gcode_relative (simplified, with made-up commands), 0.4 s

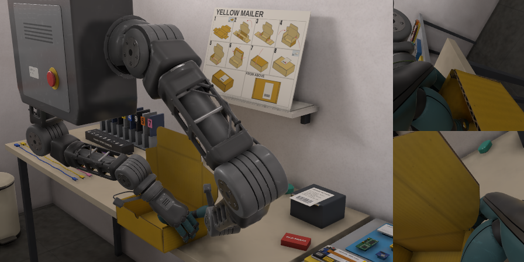R 275 -83 818, -16 91 -38, 97 9 -21, 63, tips 21 7 124, 21 85 126, 4 85 126, -13 80 121. L 216 -105 785, 49 2 -87, -2 100 1, 5, tips 16 -38 123, 21 -58 124, 4 -59 124, -12 -60 121. Base. Camera -525 -1048 1440, 62 73 -29, 76 -65 -1

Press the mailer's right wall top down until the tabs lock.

T1 G91 G1 X0.8 Y0.1 Z-10.7 A-0.1 B-6.1 C-0.3 S51.1
T1 M100 (ring) 0.5 6.2 0.0
T2 G91 G1 X0.0 Y0.2 Z-0.5 A0.0 B0.0 C0.0 S0.0
T2 M100 (thumb) -0.5 0.2 0.1
T2 M100 (index) 0.3 -1.0 0.4
T2 M100 (middle) 0.0 -1.1 1.0
T2 M100 (ring) 0.0 -0.4 1.1
